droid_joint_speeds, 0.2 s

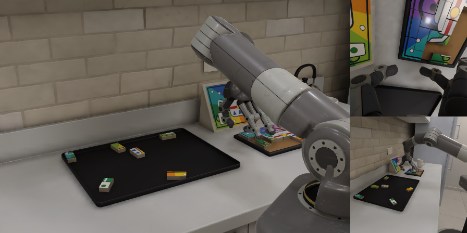R joints 14 65 -64 73 28 91 94, 516 -481 51, -4 1 -100, -96 29 4, 51, tips 0 -38 161, 30 122 159, 0 37 162, -30 121 160. Torso joints 771. Base. Camera -93 733 562, 55 -76 -33, -81 -58 -1

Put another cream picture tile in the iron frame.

[-0.41, -0.17, 0.13, 0.19, -0.09, -0.20, -0.55, 0.66, 0.000, 0.000, 0.000, 0.000, 0.005, -0.006, 0.000, 0.000, 0.000, 0.000, 0.005, -0.004, -0.001, 0.000, 0.000, 0.00]
